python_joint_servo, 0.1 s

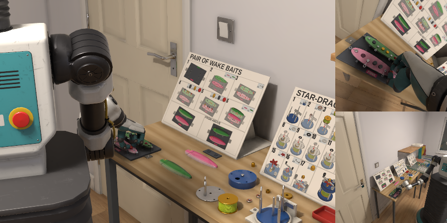R joints 26 2 61 -33 -72 71, 541 -343 19, 0 0 -100, 42 -91 0, 1, tips 18 35 106, 18 57 108, 7 44 65, -10 42 58, -22 41 53. Torso joints 443. Base. Camera -1116 -117 837, 91 -19 -38, -22 -98 -2
arm.servo_j([0.450, 0.040, 1.057, -0.570, -1.248, 1.239])
arm.gripper.move(0.001)
arm.move_thumb(0.018, 0.035, 0.106)
arm.move_index(0.018, 0.057, 0.108)
arm.move_middle(0.007, 0.044, 0.065)
arm.move_ring(-0.010, 0.042, 0.058)
arm.move_little(-0.022, 0.041, 0.053)
torso.move(0.443)
base.move(0.000, 0.000, 0.000)

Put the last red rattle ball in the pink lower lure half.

arm.servo_j([0.454, 0.039, 1.045, -0.574, -1.247, 1.252])
arm.gripper.move(0.000)
arm.move_thumb(0.018, 0.038, 0.104)
arm.move_index(0.019, 0.053, 0.106)
arm.move_middle(0.007, 0.045, 0.065)
arm.move_little(-0.021, 0.041, 0.052)
